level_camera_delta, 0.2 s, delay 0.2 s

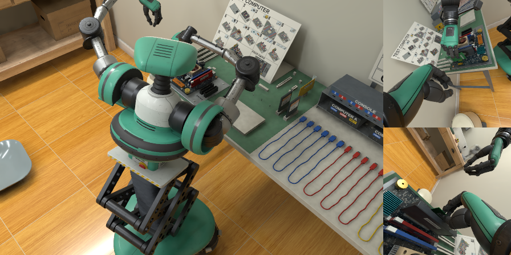R -55 1022 1445, 22 92 32, -63 -12 76, 0, tips 15 41 124, 25 51 125, 6 53 124, -10 43 56, -22 42 51. L -200 941 1564, 0 100 1, -94 -1 34, 6, tips 15 -37 125, 23 -57 126, 6 -57 125, -10 -40 66, -21 -39 60. Base. Camera 1964, -1 74 67, 100 1 0

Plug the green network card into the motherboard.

R499514498499500500500t506534482i494483491m498484491r500500499l501499501 L500500501500500500501t500500500m500499501r500500500l500500500
